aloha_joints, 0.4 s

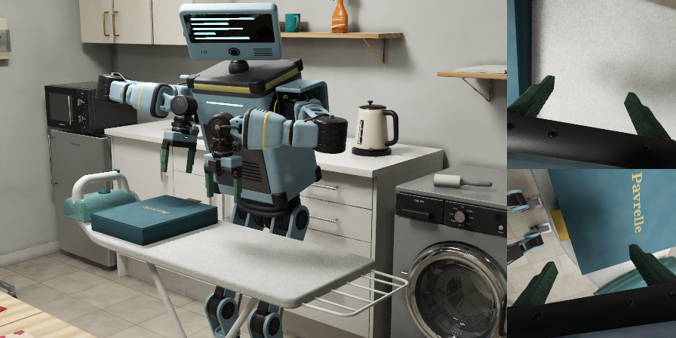R joints 117 20 -96 130 -94 85 19, 321 -38 1039, 20 0 -98, 98 1 20, 101. L joints 97 57 -80 119 87 -95 62, 408 263 1013, 0 1 -100, -1 100 1, 99. Torso joints 482. Base. Camera 1825 1673 1516, -72 -66 -21, -67 74 -1
[1.698, 1.000, -1.400, 2.080, 1.523, -1.656, 1.086, 0.90, 2.051, 0.345, -1.681, 2.265, -1.641, 1.481, 0.339, 0.92, 0.482, 0.000, 0.000, 0.000]

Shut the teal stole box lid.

done
